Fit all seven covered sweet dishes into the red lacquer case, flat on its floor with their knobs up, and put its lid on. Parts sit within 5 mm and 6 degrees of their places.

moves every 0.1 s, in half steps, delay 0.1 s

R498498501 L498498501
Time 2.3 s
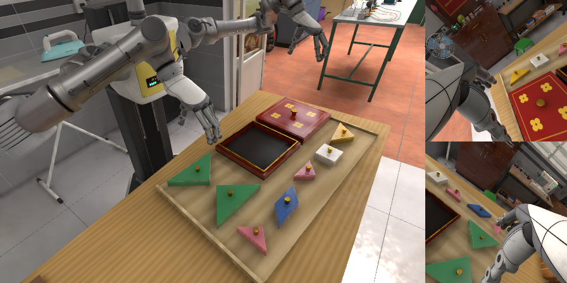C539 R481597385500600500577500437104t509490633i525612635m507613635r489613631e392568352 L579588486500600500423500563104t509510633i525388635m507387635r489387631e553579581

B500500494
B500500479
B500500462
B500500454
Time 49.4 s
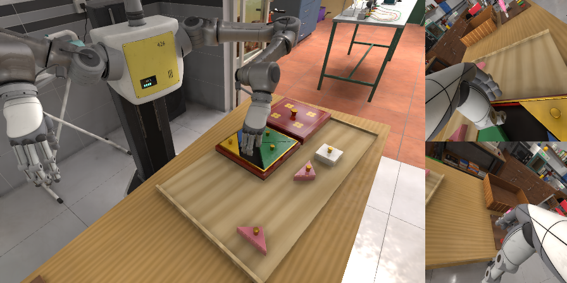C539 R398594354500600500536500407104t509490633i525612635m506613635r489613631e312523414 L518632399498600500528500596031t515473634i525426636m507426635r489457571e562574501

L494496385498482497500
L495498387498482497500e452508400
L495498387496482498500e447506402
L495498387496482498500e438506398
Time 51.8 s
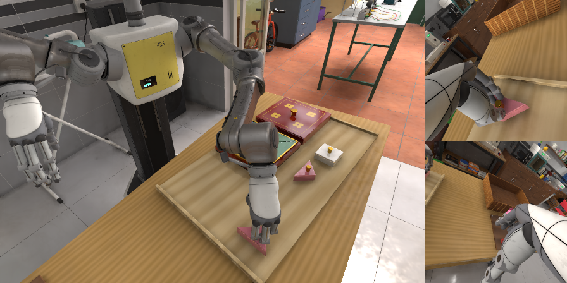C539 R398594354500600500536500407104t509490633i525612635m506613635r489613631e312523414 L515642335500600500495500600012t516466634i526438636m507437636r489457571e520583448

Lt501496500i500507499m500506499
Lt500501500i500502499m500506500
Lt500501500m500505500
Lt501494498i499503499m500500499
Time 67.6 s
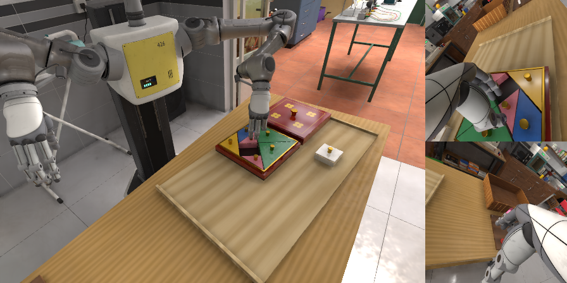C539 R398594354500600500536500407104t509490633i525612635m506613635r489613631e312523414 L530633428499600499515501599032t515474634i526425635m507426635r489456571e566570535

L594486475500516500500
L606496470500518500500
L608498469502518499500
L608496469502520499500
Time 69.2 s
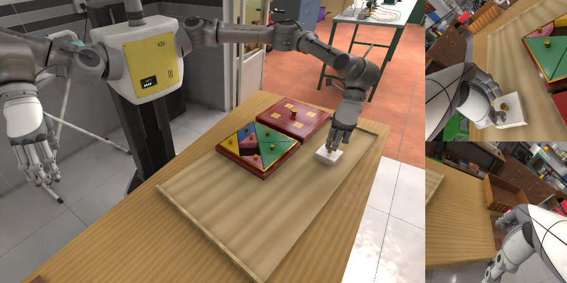C539 R398594354500600500536500407104t509490633i525612635m506613635r489613631e312523414 L589635410500600500549500587031t515473634i526426636m507426635r489456571e563574506

L498522501t501495500i500506500m500504501
L500528503t501495500i500506500m500505500
L500524503t501495500i500506500m500506500
L498518504t501495500i500506500m500506500
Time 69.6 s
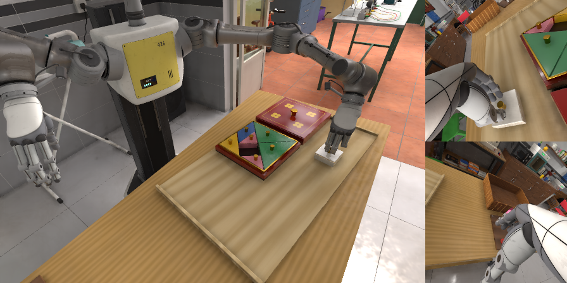C539 R398594354500600500536500407104t509490633i525612635m506613635r489613631e312523414 L589641409500600500549500587018t516467635i526433636m507432636r489456571e563577505

L500512503t501495500i500506500m500506500
L500504503t501495500i500507500m500506500
Lt501495500i500507500m500506500
Lt501495500i500504500m500506500
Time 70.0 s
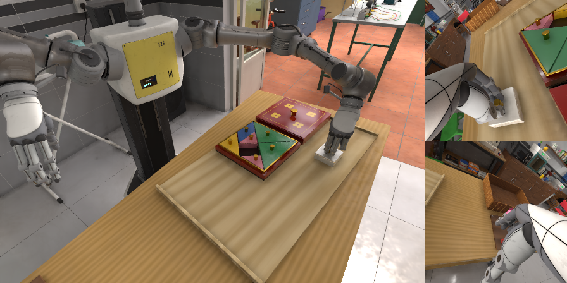C539 R398594354500600500536500407104t509490633i525612635m506613635r489613631e312523414 L589642410500600500549500587007t516462635i526440637m507438636r489456571e563578505

Lt500498499i499503499m500502499
Lt501494498i499505498m499503498r500500499
Lt501493497r500500497
Lt501493498
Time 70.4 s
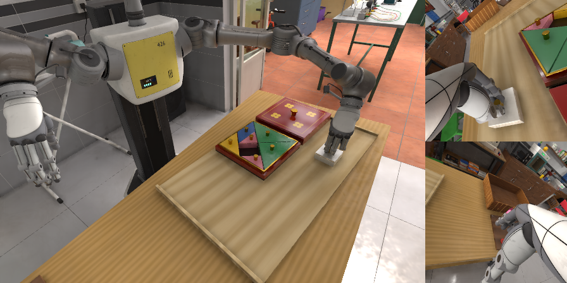C539 R398594354500600500536500407104t509490633i525612635m506613635r489613631e312523414 L589642410500600500549500587006t516462634i526441636m507440636r489456570e563578505

Lt501493498r500500497
Lt500493498r500500497
hold
L498496501t500493498r500500497
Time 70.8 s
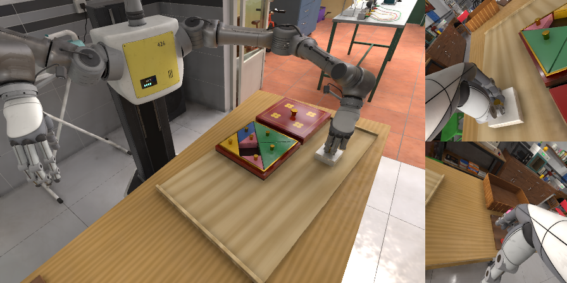C539 R398594354500600500536500407104t509490633i525612635m506613635r489613631e312523414 L589642410500600500549500587005t517462634i526441636m506440635r489456566e563578505

L498480501t500493498i498504498r500499497
L494460502t500493498
Re504504492 L481438505500494500500t500493498r500499498e505462519
L459428506500488500500e507448538
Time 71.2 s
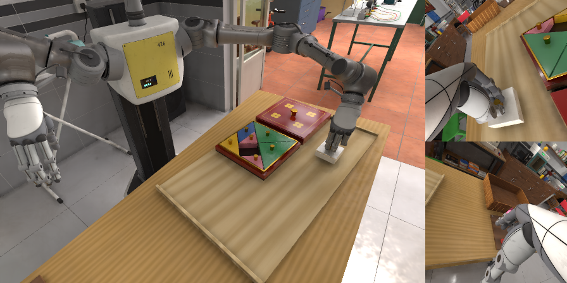C539 R398594354500600500536500407104t509490633i525612635m506613635r489613631e312523414 L587634410500600500546500589005t517461634i526441636m506440635r489455563e564574508

L433438509500478500500t500493498r500499499
L409460510500472500500t500493498
L395482511498468501500t500493498
L390494512498466501500t500493498
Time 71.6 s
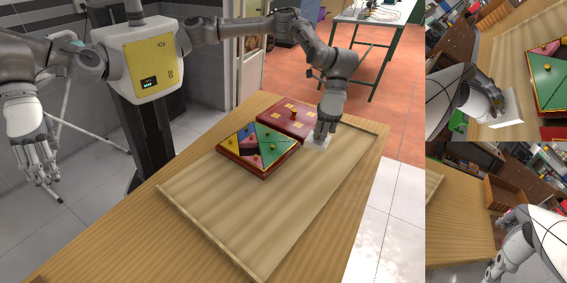C539 R398594354500600500536500407104t509490633i525612635m506613635r489613631e312523415 L571627411501600500530499595005t517461634i526440636m506440635r489454562e565563520

L389500513498464501500t500493498
L387500512498466501500t499493498
L386498510497466502500t499493498
L389500511498466501500t499493498
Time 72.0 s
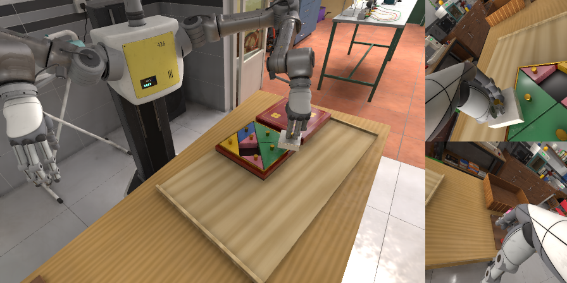C539 R398594354500600500536500407104t509490633i525612635m506613635r489613631e312523414 L545627414501600500503500600005t517461634i526440636m506440635r489454562e565559524

L393500510498466501500t499493498
L399500510498468501500t499493498
L413508509498472501500t499493498
L429516507498478501500t499493498
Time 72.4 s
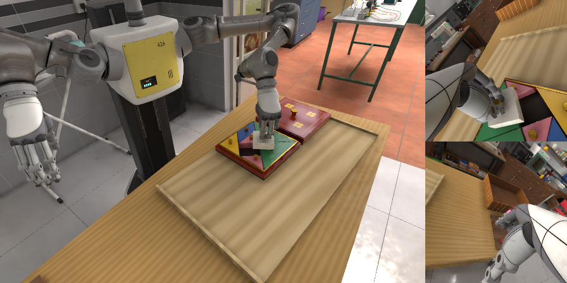C539 R398594354500600500536500407104t509490633i525612635m506613635r489613631e312523414 L527627415501600499483501599005t517461634i526440636m506440635r489454562e565565519

L452522504498484501500t499493498
L472522504500492500500t499493498
L488514504t498493498
Lt498493498
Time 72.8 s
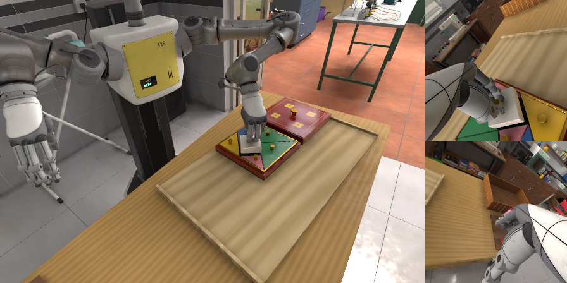C539 R398594354500600500536500407104t509490633i525612635m506613635r489613631e312523414 L520632416501600499476501597005t517461634i526440636m506440635r489454562e565570514

L500498503t498493498
Lt498493498
Lt498493498
L500500503t498493498
L500504503t498493498
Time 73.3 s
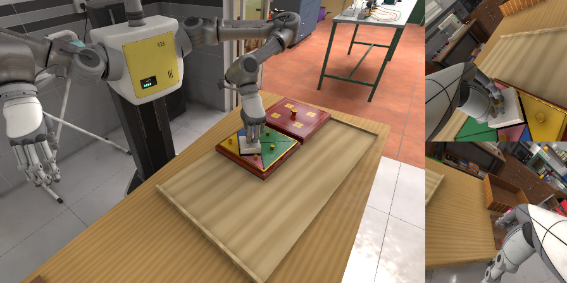C539 R398594354500600500536500407104t509490633i525612635m506613635r489613631e312523414 L520632416501600499476501597005t517461634i526440636m506440635r489454562e565570514

L500510503t498493498
L500514503t498493498e502506499
L500514503t497493498
L500512503t497493498
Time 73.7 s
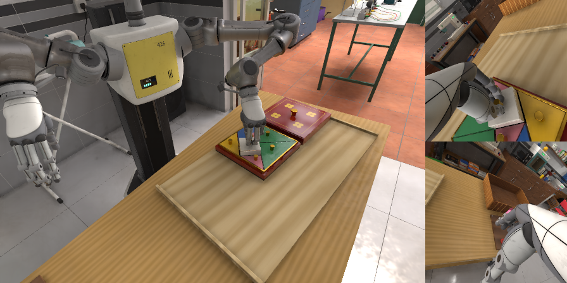C539 R398594354500600500536500407104t509490633i525612635m506613635r489613631e312523414 L520635416501600499476501597005t517461634i526440636m506440635r489454562e565572514

L500510503t497493498
L500504503498500501500t497493498
L500498503t497493498
Lt497493498
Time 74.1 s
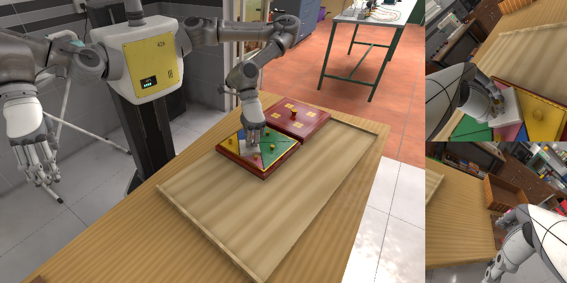C539 R398594354500600500536500407104t509490633i525612635m506613635r489613631e312523414 L520636416500600498476502597005t517461634i526440636m506440635r489454562e565573514

L500498503t497493498
L500506503t497493498
L500514503501502502500t497493498
L500516503t497493498
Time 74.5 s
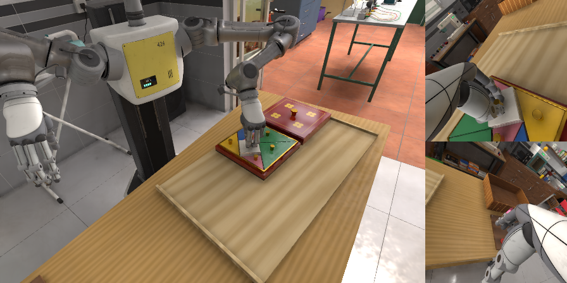C539 R398594354500600500536500407104t509490633i525612635m506613635r489613631e312523414 L520638416499600499477501597005t517461634i526440636m506440635r489454562e565574514

L500512503t497493498
L500508503t497493498
L500506503t497493498
L500504503t497493498
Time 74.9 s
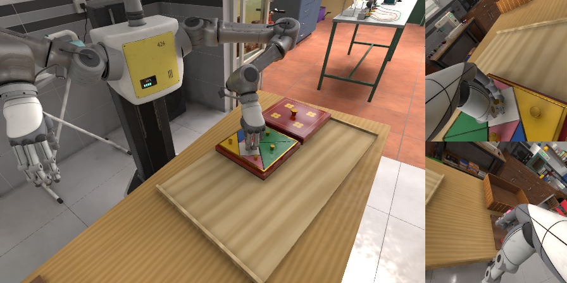C539 R398594354500600500536500407104t509490633i525612635m506613635r489613631e312523414 L520640416499600499477501597005t517461634i526440636m506440635r489454562e565576514

Lt497493498
Lt497493498
Lt497494498
Lt498495498i500503499
L501500502t499498500i500501500m500501500
Lt500501500i500499500m500499500
hold
L500502503t500501500i500499500m500499500
Lt500501500i500499500m500498500
Lt499503500i500496500m500496500
Lt499508500i500489500m500492500r500501503
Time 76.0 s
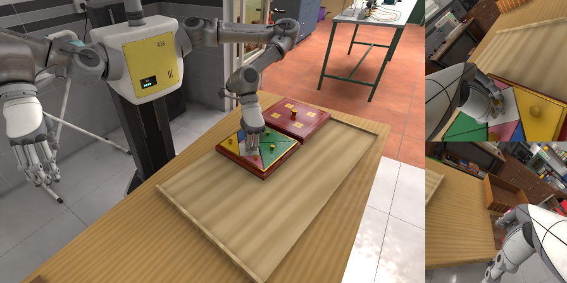C539 R398594354500600500536500407104t509490633i525612635m506613635r489613631e312523414 L520641416499600499477501597008t516462634i526439636m506438636r489454562e565576514

Lt498513500i500486500m500490500r500501505
Lt498515500i500485499m500491500r500502507
Lt498513500i499488499r500501506
Li499498500m500499500
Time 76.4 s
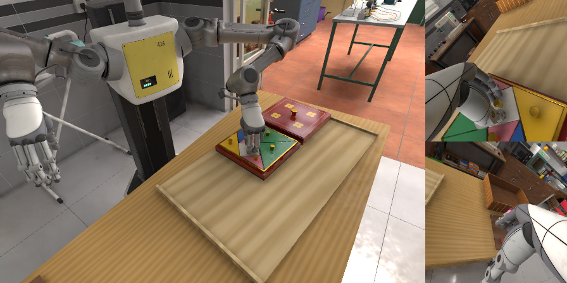C539 R398594354500600500536500407104t509490633i525612635m506613635r489613631e312523414 L520641416499600499477501597033t515474634i526424635m506427635r489456568e565577514

L500496503t499508500i500501501m501496500r500500502
L500492503t499509499i501500500m501492500
L501480502t499504500i501498500
L501470504t500497500i500498500m500497500
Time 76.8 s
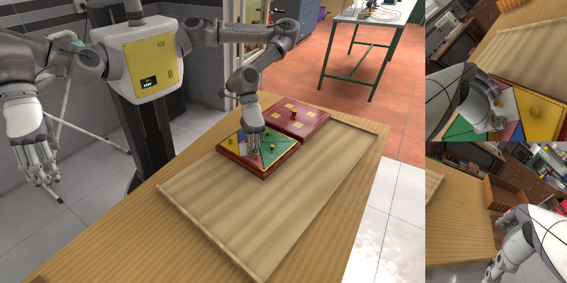C539 R398594354500600500536500407104t509490633i525612635m506613635r489613631e312523414 L520640416499600499477501597047t513484633i526422635m507421635r489457571e565575514

L509458511t501494501
L520452522500504500500
L542460544500508500500t500497500e505452565
L562476563500512500500
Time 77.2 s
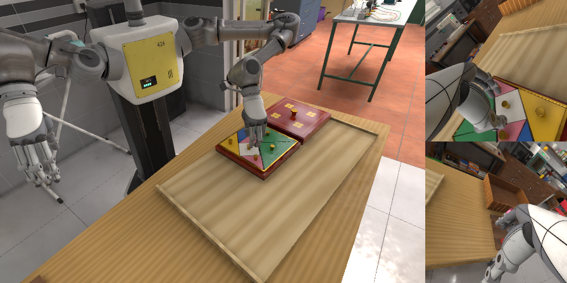C539 R398594354500600501536500407104t509490633i525612635m506613635r489613631e312523414 L524631420500600499479501598043t514479634i526420635m507420635r489457571e566568522

L572490573501512502500t500499500
L576496575501512502500
L576498575500514500500
L575500576502514499500
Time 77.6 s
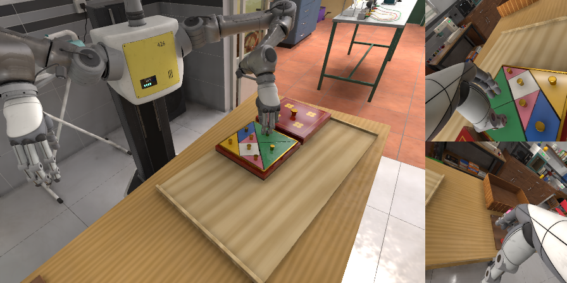C539 R398594354500600500536500407104t509490633i525612635m506613635r489613631e312523414 L538630433499600499488501599042t514478634i525420635m507420635r489457571e565561544

L575500576502512499500e477462581
L575498573501512502500
L575498573501514502500
L573498575502514499500
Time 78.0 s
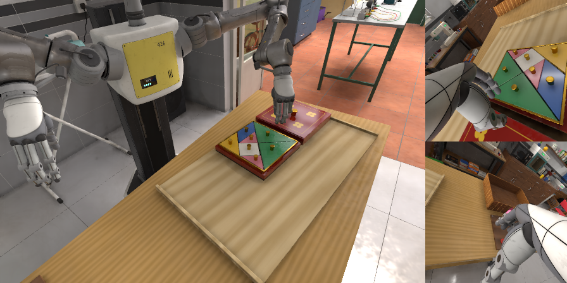C539 R398594354500600500536500407104t509490633i525612635m506613635r489613631e312523414 L555630450499600499499501600042t514478634i525420635m507420635r489457571e559554561

L572498573502512499500
L569500568502512499500
L556502555502510499500
L540506542502508499500
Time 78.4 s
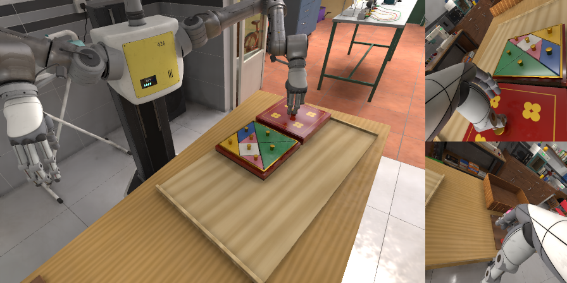C539 R398594354500600500536500407104t509490633i525612635m506613635r489613631e312523414 L568630463500600499506501600042t514478634i525420635m507420635r489457571e555551570

L521504524
L507502509
hold
hold
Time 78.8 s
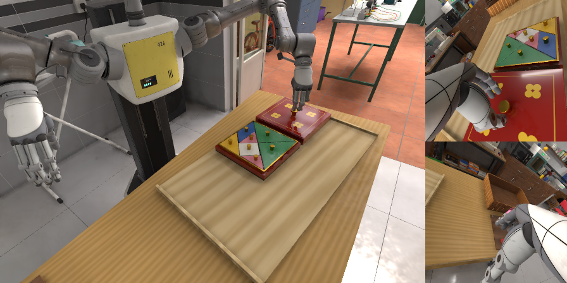C539 R398594354500600500536500407104t509490633i525612635m506613635r489613631e312523414 L573631467500600500509500600042t514478634i525420635m507420635r489457571e554551571

hold
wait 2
L497500500
hold
hold
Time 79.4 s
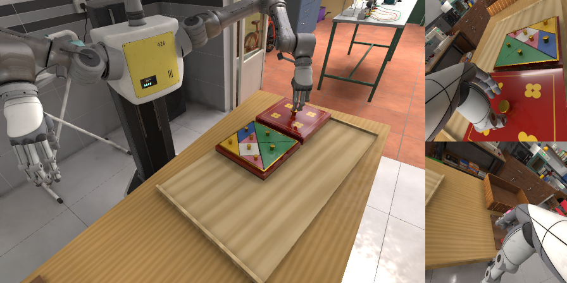C539 R398594354500600500536500407104t509490633i525612635m506613635r489613631e312523414 L572631467500600500509500600042t514478634i525420635m507420635r489457571e554551571

hold
L498512501t500498500i500503500m500503500
L498526501t501495500i500505500m500505500
L498534501m500505500
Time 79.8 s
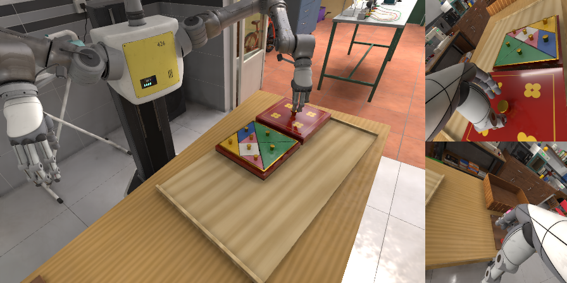C539 R398594354500600500536500407104t509490633i525612635m506613635r489613631e312523414 L572634467500600500509500600037t514476634i525423635m507423635r489457571e555552570

L500532503t501496500i500505500m500505500
L498526504t501496500i500505500m500505500
L498514501i500505500m500505500
L498506501t501496500i500505500m500505500
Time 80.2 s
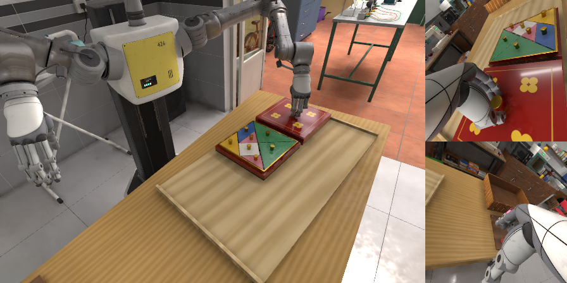C539 R398594354500600500536500407104t509490633i525612635m506613635r489613631e312523414 L572640467500600500509500600025t515471634i525430635m507430635r489457571e556554569

Lt501496500i500505500m500505500
Li500505500m500505500
Lt501496500i500505500m500505500
Lt501496500i500505500m500505500
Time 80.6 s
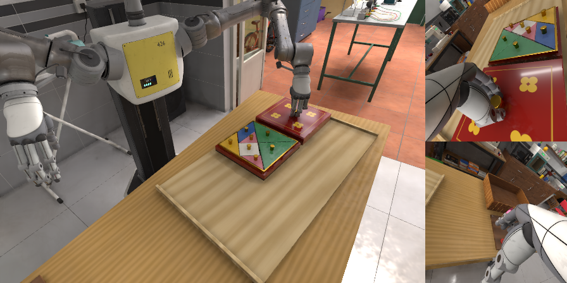C539 R398594354500600500536500407104t509490633i525612635m506613635r489613631e312523414 L572640467500600500509500600016t516467634i526434636m507435636r489457571e556554569

Li500501500m500500499
Lt500497499i499503499m500502499
Lt501493498i499505498m499504498r500500498
Lt501490497i499507498m499506498r500500497
Lt501491497r500500497
L498496501t501490497i499507498m500506498r500500497
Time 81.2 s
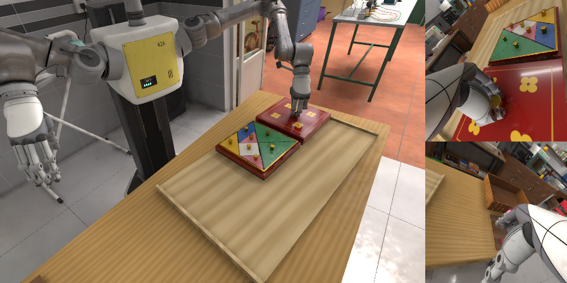C539 R398594354500600500536500407104t509490633i525612635m506613635r489613631e312523414 L572640467500600500509500600014t516466634i526435636m506436635r489456569e556554569

L498480501t500490497m500505498r500500497
L496458498500502500500t500490497r500500497
L485432487t500490497r500499497e494476499
L469416471t500490498r500499497e497472490
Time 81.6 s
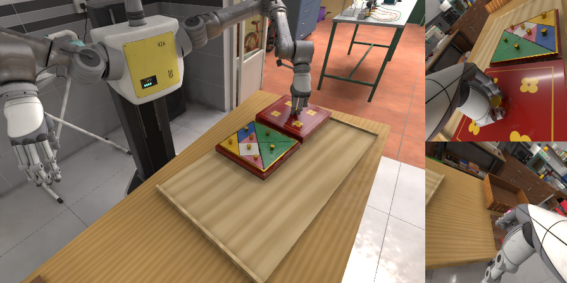C539 R398594355500600500536500407104t509490633i525612635m506613635r489613631e312523414 L571633466500600500510500600013t516465634i526436636m506437635r489456564e555552570

L451428450t500491498r500499497
L431452432502500499500t500491498
L421476422t500491497r500499498
L419490419502500499500t500490497
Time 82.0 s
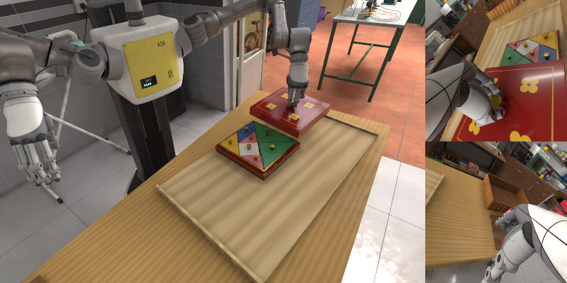C539 R398594354500600500536500407104t509490633i525612635m506613635r489613631e312523414 L559622453501600501509499600013t516465634i526436636m506437635r489455561e558550562

L417498420t500491497r500498499e528510415
L416496418t500491498e524508408
L417496420499500498500t500491498
L421500425t500491498
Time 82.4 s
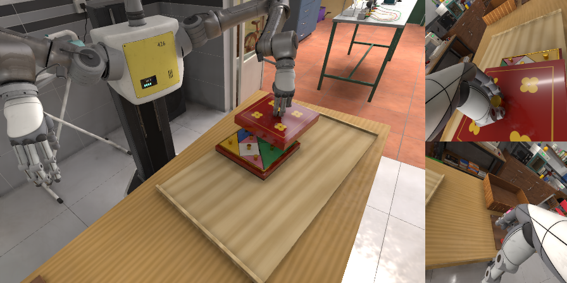C539 R398594354500600500536500407104t509490633i525612635m506613635r489613631e312523414 L544622438501600502509498600013t516465634i526436636m506437635r489453560e563552544

L431506435t500491498
L445512446500502500500t500491497
L462518464t500490497
L477520480t500491497
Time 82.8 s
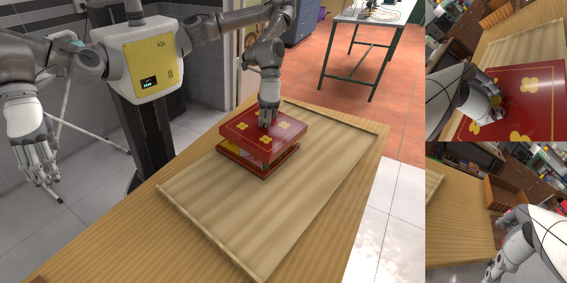C539 R398594354500600500536500407104t509490633i525612635m506613635r489613631e312523414 L530625424502600503510497599013t516465634i526436636m506437635r489453560e565556529

L489512493t500491498
Lt499491498
Lt499491498
Lt499490497
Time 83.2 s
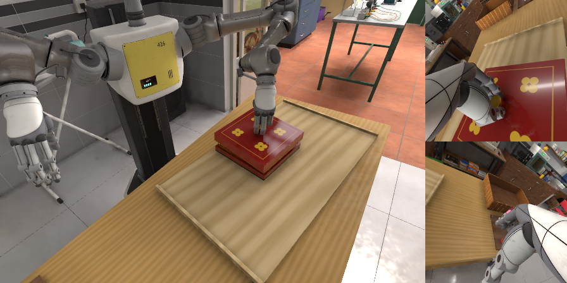C539 R398594354500600500536500407104t509490633i525612635m506613635r489613631e312523414 L529627423502600502510498599013t516465634i526435636m506437635r489453560e565558527

Lt499490497
Lt499491497
Lt499491497
L501496504t499491498i498507498
Lt499491498m500504499
Lt499490498
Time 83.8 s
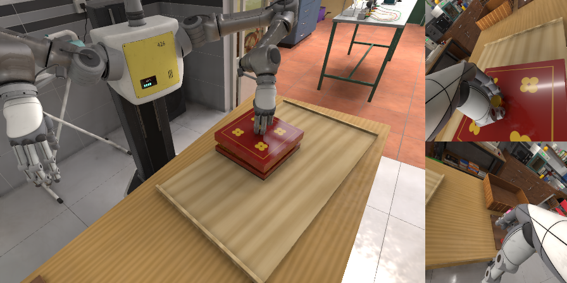C539 R398594354500600500536500407104t509490633i525612635m506613635r489613631e312523414 L529627423502600502510498599013t516465634i526436636m506437635r489453560e565558527

Lt499490497
Lt499490497m500504498
L501500502499498498500t499491497
L501506502497496500500t499491497
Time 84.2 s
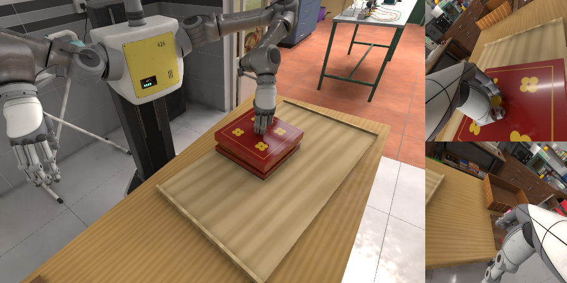C539 R398594354500600500536500407104t509490633i525612635m506613635r489613631e312523414 L529628423502600502509498600013t516465634i526435636m507437635r489453560e565558527

L500510503497496500500t499491497
L500512503t499490497
L499512506t499490497
L500508510t499490497
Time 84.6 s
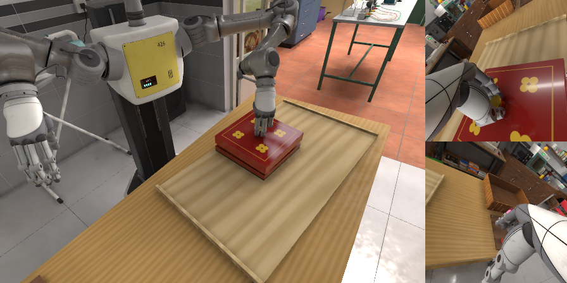C539 R398594354500600500536500407104t509490633i525612635m506613635r489613631e312523414 L529630423502600501508499600013t516465634i526435636m507437635r489453560e566561527

L499504511497500500500t498491497
L499506508494500499500t498491497
L499510506493500501500t498491497
L499510506493500501500t498490498
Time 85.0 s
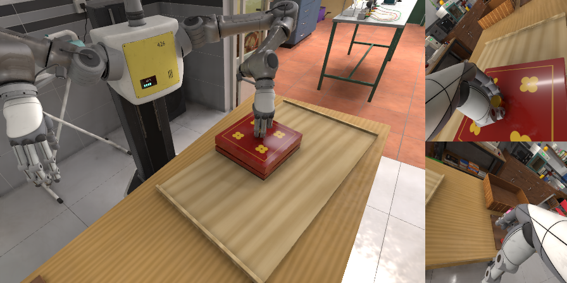C539 R398594354500600500536500407104t509490633i525612635m506613635r489613631e312523414 L529632424502600498508502600013t516466634i525436636m507437635r489453560e566564530

L500506503t498490498
Lt498490498
L498498501t498490497
Lt498490497
Lt498490497
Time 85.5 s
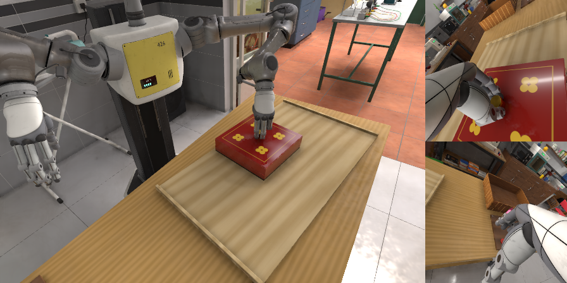C539 R398594354500600500536500407104t509490633i525612635m506613635r489613631e312523414 L529633424502600496508504600014t516466635i526435636m507436636r489453560e566566531

L500500503t499495499i499504499m500502500
Lt500500501i500501500m500501500
L500502503t500501500i500499500m500499500
Lt500501500
Lt500501500i500499500m500499500
Lt500502500i500499500m500499500
Lt499506500i500495500m500494500
L500500503t499504500i500497499m500496499r500501502e499496496
L500496503t499508500i500494499m500494499r500502503e500492500
L500488503t498511500i500493500m500493500r500502506e499490498
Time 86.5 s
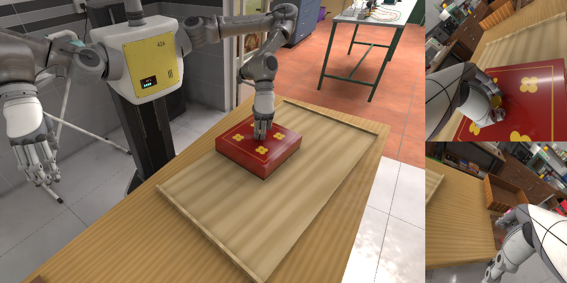C539 R398594354500600500536500407104t509490633i525612635m506613635r489613631e312523414 L529633424502600496508503600024t515471634i526430635m507430635r489454562e566565531

L500476503t498510500i500491500m500491500r500502507e498484501
L498460501t499509500i500490500m500490500r500501506e498470504
L500446503i500492500m500492500r500501504
L500428503t500502500
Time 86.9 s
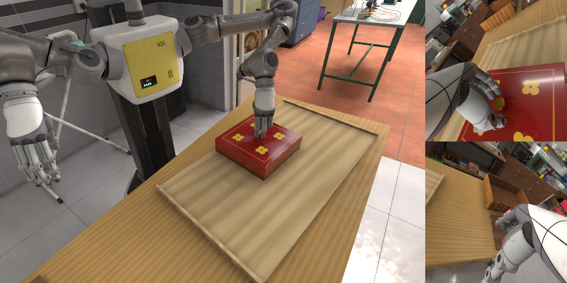C539 R398594354500600500536500407104t509490633i525612635m506613635r489613631e312523414 L529628424502600496508504600045t513481634i526419635m507420635r489456569e565560531

L495412504r500500502
L489402509r500500501
L481402515
L472420522
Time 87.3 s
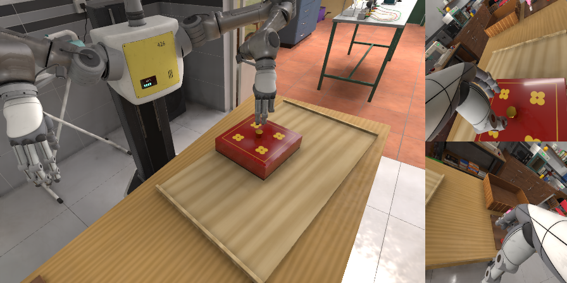C539 R398594354500600500536500407104t509490633i525612635m506613635r489613631e312523414 L527608426502600496508504600050t513482634i526416636m507417635r489456571e563548535

L465454527e490468513
L467484526e495484509
L480498516
hold
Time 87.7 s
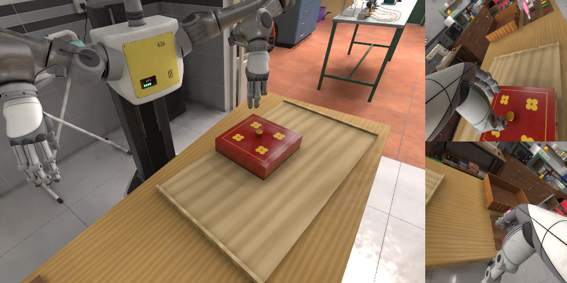C539 R398594354500600500536500407104t509490633i525612635m506613635r489613631e312523414 L521602430502600496508504600050t513482634i526416636m507417635r489456571e561543537

hold
hold
hold
hold
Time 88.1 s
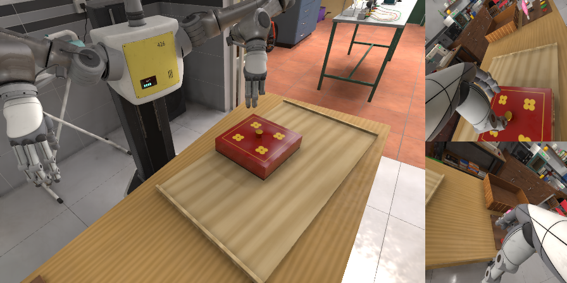C539 R398594354500600500536500407104t509490633i525612635m506613635r489613631e312523414 L521602430502600496508504600050t513482634i526416636m507417635r489456571e561543537

hold
hold
hold
hold
